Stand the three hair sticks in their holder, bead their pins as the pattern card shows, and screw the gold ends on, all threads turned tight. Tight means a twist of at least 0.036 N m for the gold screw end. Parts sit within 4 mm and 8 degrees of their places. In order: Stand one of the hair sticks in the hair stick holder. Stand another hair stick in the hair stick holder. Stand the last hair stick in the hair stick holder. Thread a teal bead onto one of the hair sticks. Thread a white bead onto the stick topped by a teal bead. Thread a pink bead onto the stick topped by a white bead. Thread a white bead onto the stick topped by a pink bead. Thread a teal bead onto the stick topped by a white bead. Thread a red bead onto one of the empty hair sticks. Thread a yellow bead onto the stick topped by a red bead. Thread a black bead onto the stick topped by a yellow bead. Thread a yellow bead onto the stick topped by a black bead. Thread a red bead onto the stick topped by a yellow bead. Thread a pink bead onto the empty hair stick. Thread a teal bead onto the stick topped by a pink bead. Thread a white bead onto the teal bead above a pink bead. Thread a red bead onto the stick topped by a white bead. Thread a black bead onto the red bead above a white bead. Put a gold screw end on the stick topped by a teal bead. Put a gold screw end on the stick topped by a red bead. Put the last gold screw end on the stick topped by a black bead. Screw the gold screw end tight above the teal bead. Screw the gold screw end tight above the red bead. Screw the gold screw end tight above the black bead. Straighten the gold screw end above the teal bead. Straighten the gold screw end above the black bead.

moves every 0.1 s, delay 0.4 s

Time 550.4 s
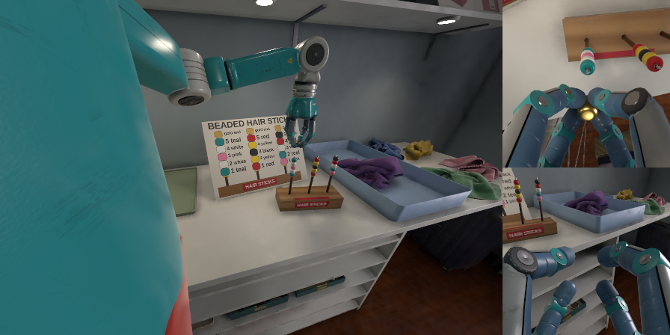C528 R556565254543500590564571469029t500478623i522500623m500521623r478500623e549547137 L536543368500600500572500570010t500511623i510500623m500488624r486500623e466500355 E558528

L499506500i489501494m498515492r514501493
L500506500i489501494m498515492r514501493
L500505500i489501494m498515492r514501493
Li489501494m498515492r514501493
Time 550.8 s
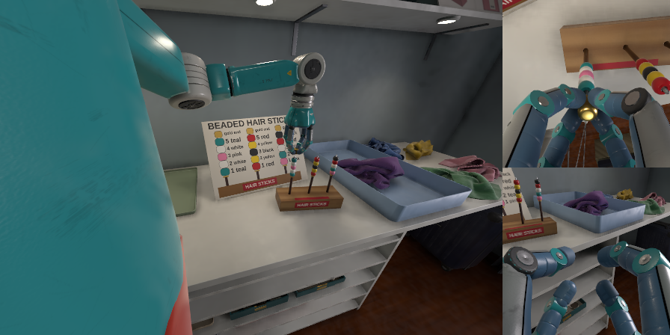C528 R556565254543500590564571469029t500478623i522500623m500521623r478500623e549547137 L536550370500600500572500570010t500511623i510500623m500488624r486500623e466502354 E558528

Li489501494m498515492r513501493
Li489501494m498514492r513501493
L499502499i489501494m498514492r513501493
L499498499i489501494m498514492r513501493
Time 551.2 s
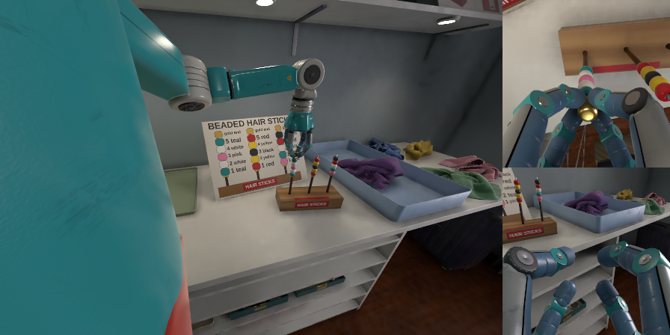C528 R556565254543500590564571469029t500478623i522500623m500521623r478500623e549547137 L537552371500600500572500570010t500512623i510500623m500489624r487500623e466503354 E558528

L499492499i489501494m498514492r513501493
L499485497i489501494m498514492r513501493
L500479493i489501494m498514492r513501493
L500482492i489501494m498514492r513501493
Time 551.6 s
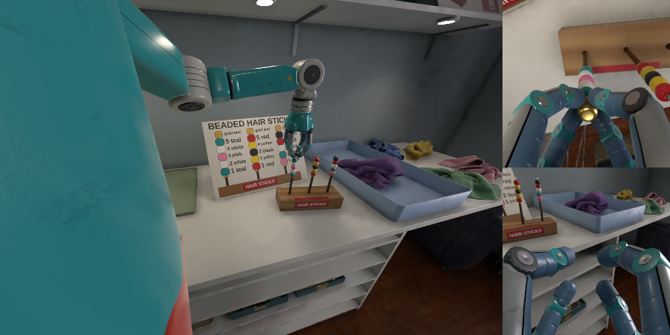C528 R556565254543500590564571469029t500478623i522500623m500521623r478500623e549547137 L537552371500600500572500570010t500512623i510500623m500489623r487500622e466503354 E558528

Li489501494m498514493r513501493
Lt499490495i489501494m498514493r513501493
Lt499490495i489501494m498514493r513501493
Lt499490495i489501494m498515492r513501493
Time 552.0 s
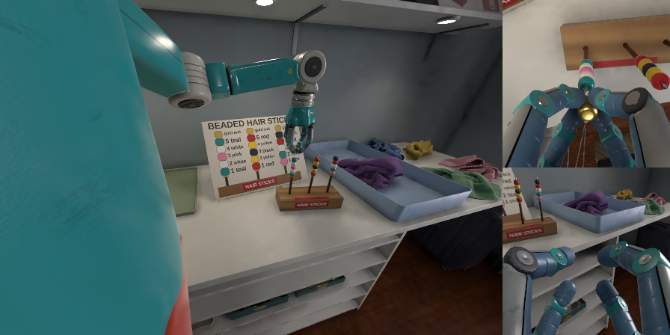C528 R556565254543500590564571469029t500478623i522500623m500521623r478500623e549547137 L536547369500600500572500570010t500512623i510500623m500488623r487500623e466501354 E558528

Li489501494m498515492r513501493
L499502503t499491495i489501494m498515492r513501493
L498507507i489501494m497515492r513501493
L497510507i489501494m497515492r513501493
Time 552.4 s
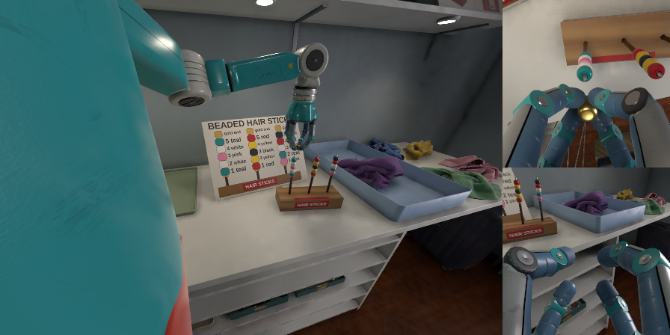C528 R556565254543500590564571469029t500478623i522500623m500521623r478500623e549547137 L536545368500600500572500570010t500511623i510500623m500488623r487500623e466501354 E558528

L498509503i489501494m497515492r513501493
L499507500i489501494m497515492r513501493
L500506499i489501494m497514492r513501493
L500506499i489501494m497514492r513501493
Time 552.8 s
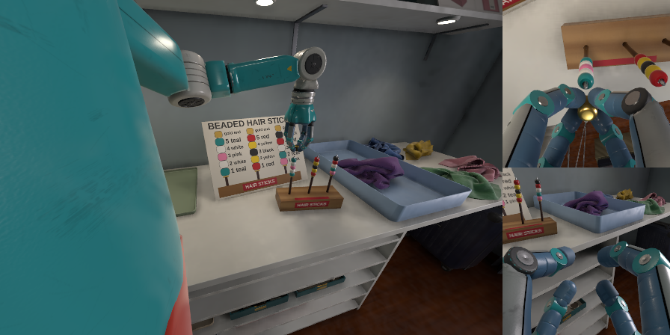C528 R556565254543500590564571469029t500478623i522500623m500521623r478500623e549547137 L536548370500600500572500570010t500511623i510500623m500488623r487500623e466501354 E558528

L500506500t499491495i489501494m497514492r513501493
L499504500i489501494m497514493r513501493
Li489501494m497514493r513501493
Li489501494m497514493r513501493
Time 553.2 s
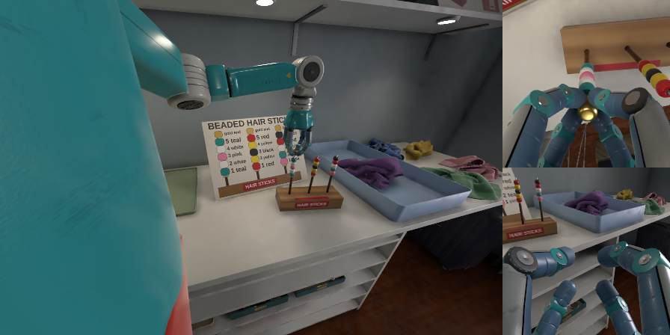C528 R556565254543500590564571469029t500478623i522500623m500521623r478500623e549547137 L536551370500600500572500570010t500511623i510500623m500488623r487500623e466503354 E558528

Li489501494m497514492r513501493
Li489501494m497514492r513501493
Li489501494m497514492r513501493
Li489501494m497514493r513501493
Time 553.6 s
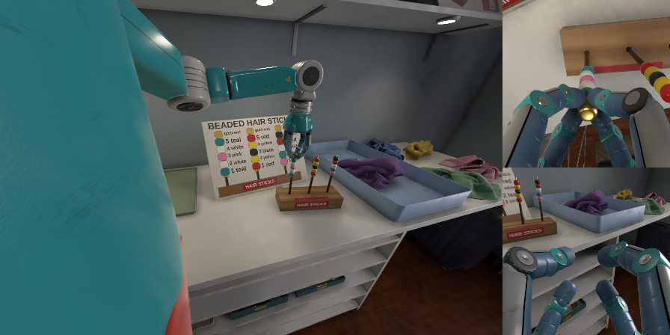C528 R556565254543500590564571469029t500478623i522500623m500521623r478500623e549547137 L536553370500600500572500570010t500511623i510500623m500488623r487500623e466503354 E558528

Li489501494m497514493r513501493
Li489501494m497514493r513501493
Li489501494m497514492r513501493
Li489501494m497514492r513501493
Li489501494m497514493r513501493
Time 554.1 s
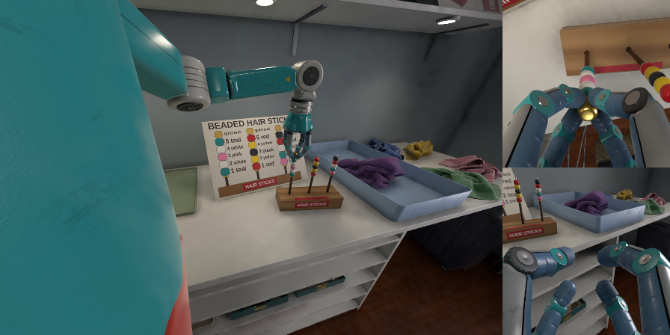C528 R556565254543500590564571469029t500478623i522500623m500521623r478500623e549547137 L536553370500600500572500570010t500512623i510500623m500488623r487500623e465503354 E558528

L499498500t500494497i493501496m498509496r508501496
Lt500499500i499500500m500501500r501500500
L500497499t500501500i501500500m500499500r499500500
L500497499t500503500i502500500m500498500r498500500
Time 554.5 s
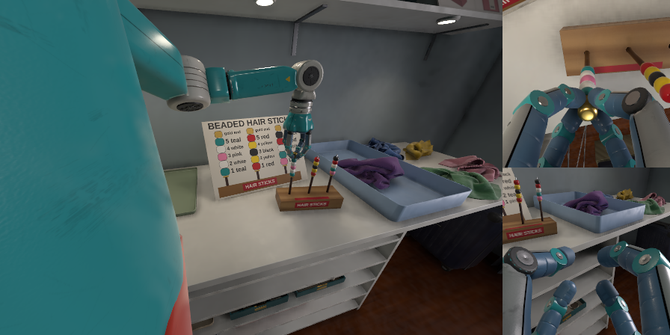C528 R556565254543500590564571469029t500478623i522500623m500521623r478500623e549547137 L536553371500600500572500570010t500512623i510500623m500488623r487500623e465503354 E558528

L500497500t500503499i503500499m500497499r497500499
L499495500t500506499i508500499m500493499r494500499
L498488500t500505500i507500500r494500500
L497474499m500496500r498500501
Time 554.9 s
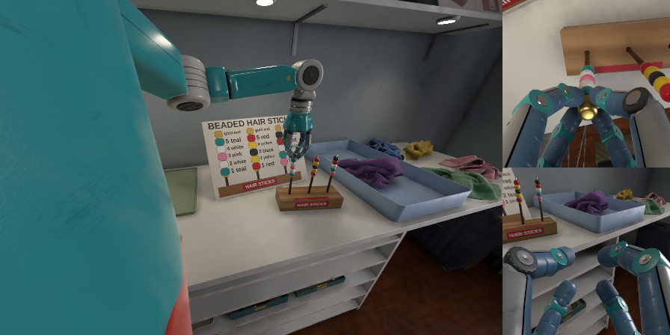C528 R556565254543500590564571469029t500478623i522500623m500521623r478500623e549547137 L536552370500600500572500570013t500513623i512500623m500487624r485500623e465503354 E558528

L490465498500502500500
L473468496500506500500e472479509
L458474494500509500500
L451478493500511500500
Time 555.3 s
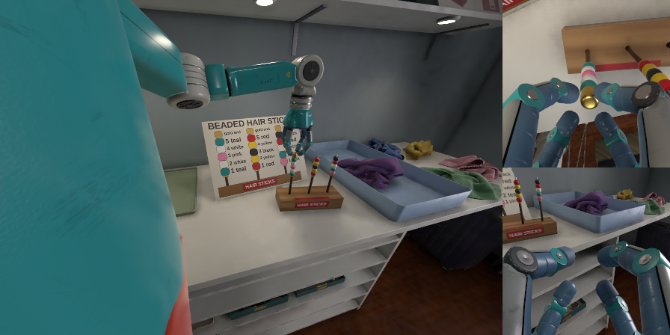C528 R556565254543500590564571469029t500478623i522500623m500521623r478500623e549547137 L535549371500600500572500570024t500519623i518500623m500481623r480500623e465502354 E558528

L450479493499511500500
L451479493499511500500
L450481495499511500500
L450487501500511501500e452468488
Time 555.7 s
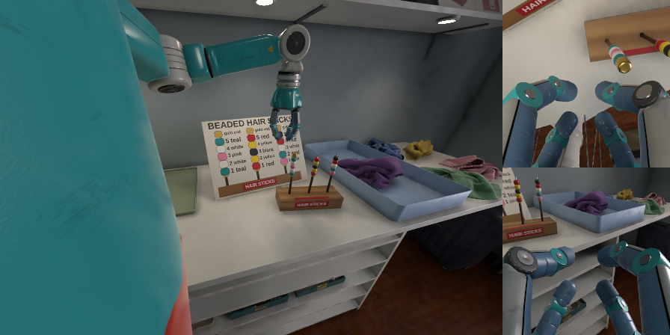C528 R556565254543500590564571469029t500478623i522500623m500521623r478500623e549547137 L523536369500600501578499562026t500519623i519500623m500480623r480500623e455494357 E558528

L450493507500510501500e454470484
L454500513500509500500e463475483
L456504518499509500500e467494483
Re500500500 L455507520499508501500e470508483
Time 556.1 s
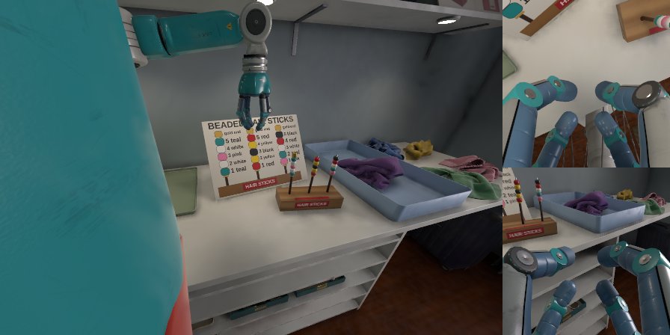C528 R556565254543500590564571469029t500478623i522500623m500521623r478500623e549547137 L501528367501600500587499549026t500519623i519500623m500480623r480500623e432482356 E558528

L452508522500508501500e470513482
L451507522500509501500
L452506521500509501500
L452506521500508501500
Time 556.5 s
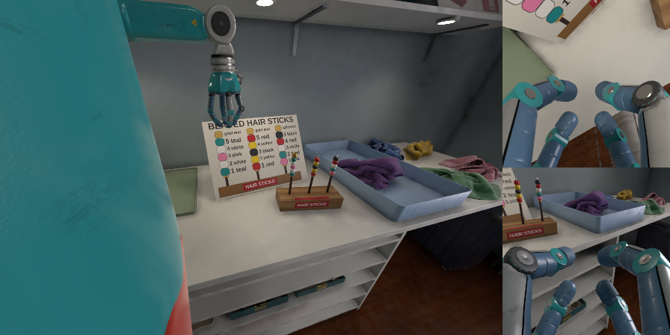C528 R556565254543500590564571469029t500478623i522500623m500521623r478500623e549547137 L482529373501600500593499536026t500519623i519500623m500480623r480500623e415473349 E558528

L452507521500508500500
L452507521500509500500
L452507521501509501500
L452506521501509501500
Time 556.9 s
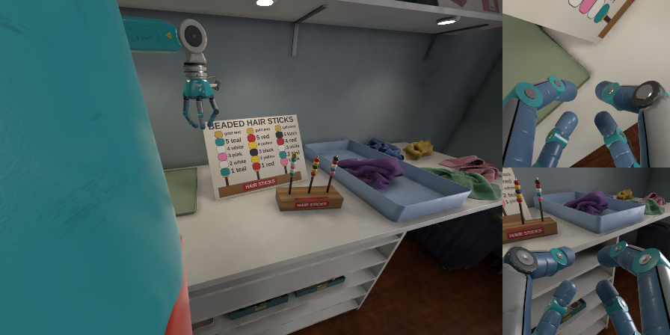C528 R556565254543500590564571469029t500478623i522500623m500521623r478500623e549547137 L461532383500600500597500524026t500519623i519500623m500480623r480500623e404479341 E558528

L452506522500509500500
L453507521500509500500
L453507521500509501500
L452506522500509501500
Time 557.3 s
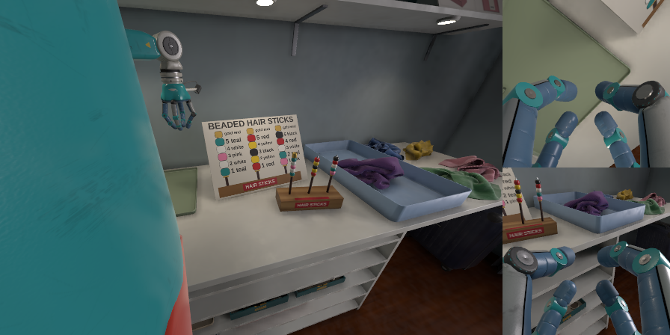C528 R556565254543500590564571469029t500478623i522500623m500521623r478500623e549547137 L440536392500600500599500512026t500519623i519500623m500480623r480500623e397483335 E558528

L453505521500508500500
L457506519501508500500
L464505516501507501500
L479502510
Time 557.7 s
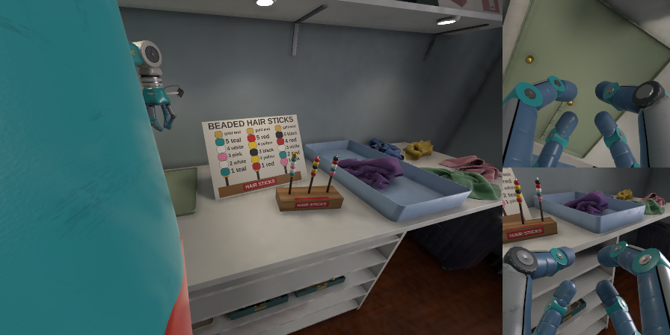C528 R556565254543500590564571469029t500478623i522500623m500521623r478500623e549547137 L419539401500600499600500499026t500519623i519500623m500480623r480500623e395484333 E558528

hold
hold
hold
hold
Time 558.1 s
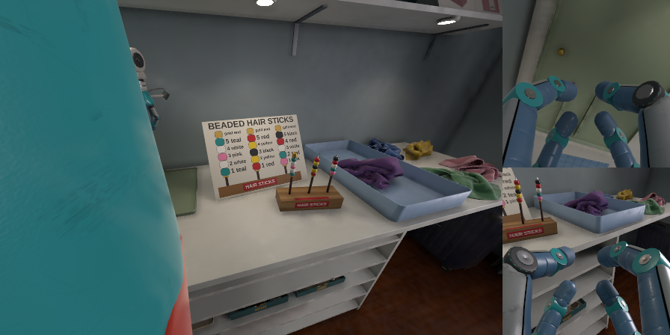C528 R556565254543500590564571469029t500478623i522500623m500521623r478500623e549547137 L403541409500600500599500489026t500519623i519500623m500480623r480500623e399483337 E558528

R500504500e495506499 L500504500e500501500
R500511500e490514497 L500511500e500503501
R499518500e488521497 L500518500e500507501
R499523499e489523498 L500523500e501511502
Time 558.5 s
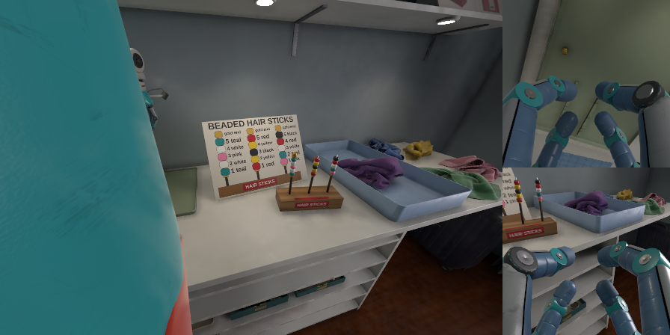C528 R556565254543500590564571469029t500478623i522500623m500521623r478500623e549547137 L402542409500600500599500488026t500519623i519500623m500480623r480500623e399483337 E558528

R500525499e491523499 L500524500e501514502
R500522500e493522499 L500521500500501500500e501515501
R500520500e494522499 L500520500e501516501
R500519500e494522499 L500519500e501515501
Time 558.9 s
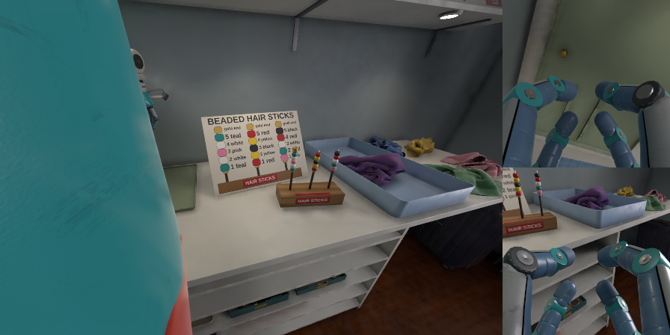C528 R556565254543500590564571469029t500478623i522500623m500521623r478500623e545547136 L402542409500600500599500488026t500519623i519500623m500480623r480500623e399479338 E558528

R500521500e493522499 L499520500e501516501
R500519500e494521499 L499519500e501515501
R500518500e494521499 L500518500e501515501
R500516500e492521498 L500516500e501513501
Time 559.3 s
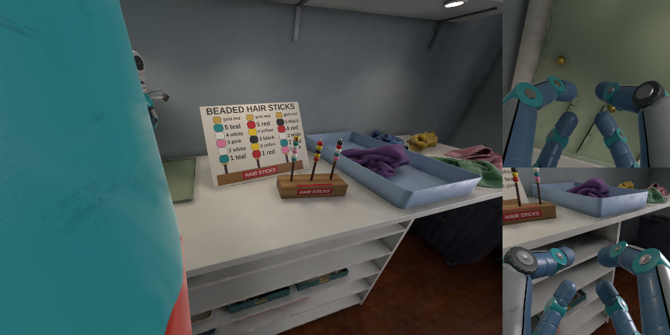C528 R556566254543500590564571469029t500478623i522500623m500521623r478500623e542547136 L402543409500600500599500488026t500519623i519500623m500480623r480500623e400476338 E558528

R499511500e490520497 L500511500e501510500
Re492511498 L500504499e501503500
hold
hold
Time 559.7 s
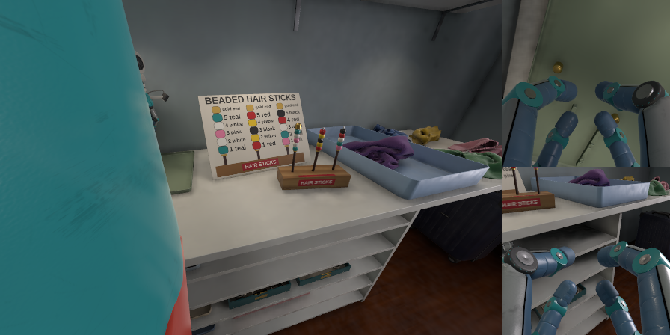C528 R556566254543500590564570469029t500478623i522500623m500521623r478500623e539548135 L402543409500600500599500488026t500519623i519500623m500480623r480500623e400474339 E558528

hold
L500500500
L498502500
L493510503502503500500
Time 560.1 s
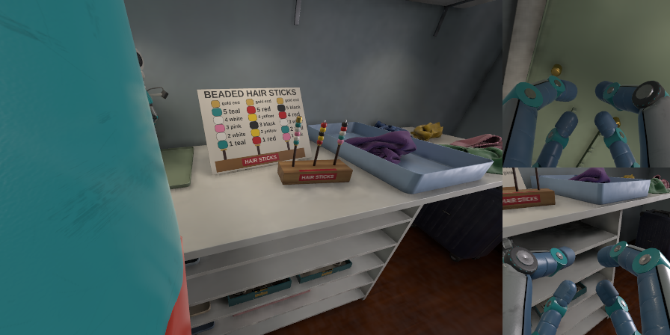C528 R556564254543500590564570469029t500478623i522500623m500521623r478500623e536549135 L402541409500600500599500488026t500519623i519500623m500480623r480500623e401472339 E558528

L486520506504506501500
L482527508506508502500
L480529508506508502500
L481527508506508502500
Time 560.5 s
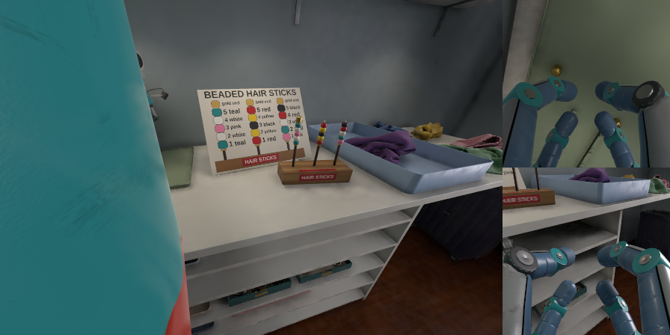C528 R556564254543500590564570469029t500478623i522500623m500521623r478500623e536549135 L401542409500600500599500487026t500519623i519500623m500480623r480500623e401472339 E558528

L484522506505507502500
L491512503
hold
hold
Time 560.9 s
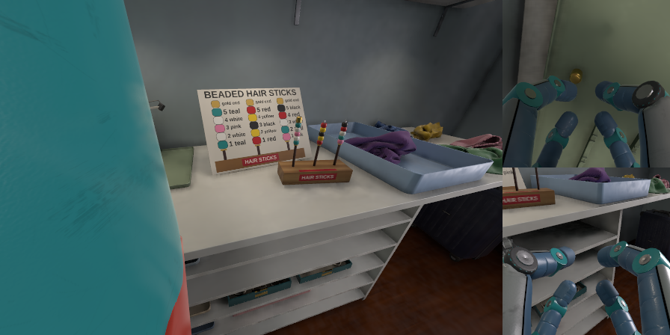C528 R556564254543500590564570469029t500478623i522500623m500521623r478500623e536549135 L394554413498600508597504476026t500519623i519500623m500480623r480500623e401480339 E558528

L500500500
L500509501
L501518501499500501500
L501520502
L501517502500500501500
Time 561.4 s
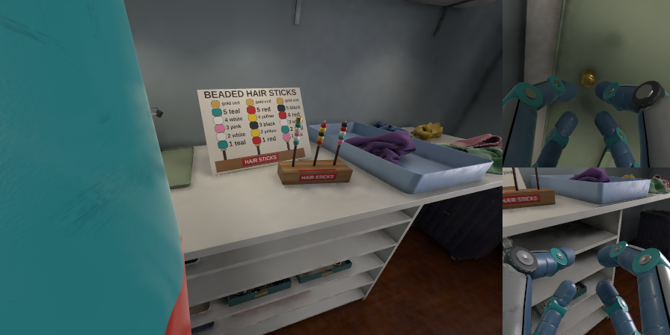C528 R556564254543500590564570469029t500478623i522500623m500521623r478500623e536549135 L390558414497599511596506472026t500519623i519500623m500480623r480500623e402485339 E558528

L500515501
L499514501
L499508501
L500502500
